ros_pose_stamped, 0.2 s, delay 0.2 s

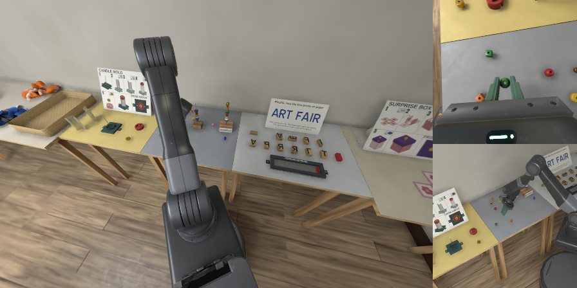R 641 -1 60, 31 39 -86, 79 -61 1, 22. Base. Camera -96 -27 733, 59 -22 -77, -35 -94 0
pose: {position: {x: 0.6414, y: -0.0015, z: 0.0595}, orientation: {x: -0.866, y: -0.428, z: -0.235, w: 0.112}}
gripper: {position: 0.0221}
base: {forward: 0.0000, left: 0.0000, turn_left: 0.000}

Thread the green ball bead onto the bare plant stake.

pose: {position: {x: 0.6377, y: -0.0488, z: 0.1420}, orientation: {x: -0.866, y: -0.428, z: -0.233, w: 0.112}}
gripper: {position: 0.0001}
base: {forward: 0.0001, left: 0.0000, turn_left: 0.000}
